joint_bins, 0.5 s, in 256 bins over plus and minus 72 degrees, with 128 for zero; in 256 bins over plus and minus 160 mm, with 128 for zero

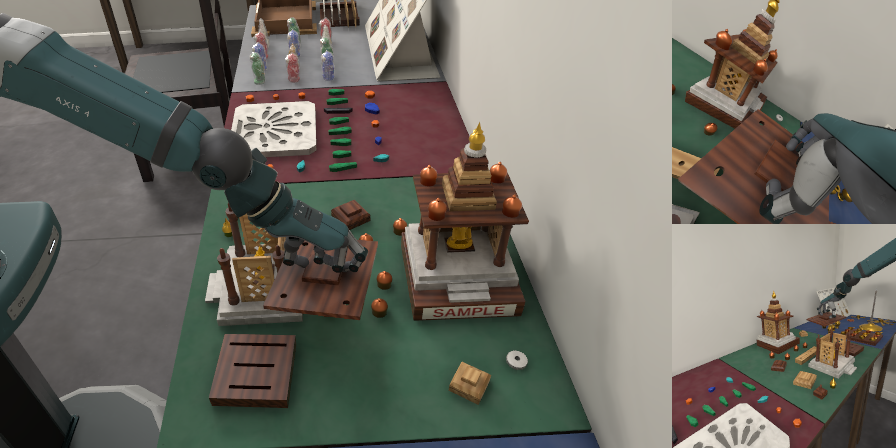R joints 8 22 98 22 6, 661 -70 181, 2 6 -100, 98 -22 0, 31, tips 17 16 109, 17 78 108, 6 45 63. Torso joints 574. Base. Camera 685 -630 766, -1 75 -66, 100 -2 -4

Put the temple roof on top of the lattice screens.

113 107 155 122 125 41 128 128 128 128 128 128 128 128 128 128 128 128 128
